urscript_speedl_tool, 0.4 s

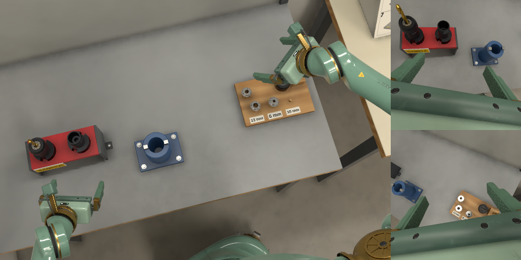R 183 1072 471, -51 77 39, 60 -1 80, 110. L -311 1147 158, 2 73 68, 100 0 -3, 110. Camera 2240, -1 97 26, 100 1 0

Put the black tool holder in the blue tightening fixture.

speedl(in_tool([-0.059, -0.001, 0.071, 0.00, 0.00, 0.00]), a=5) # right
rq_move(0) # right
speedl(in_tool([0.000, 0.000, 0.000, 0.00, 0.00, 0.00]), a=5) # left
rq_move(0) # left
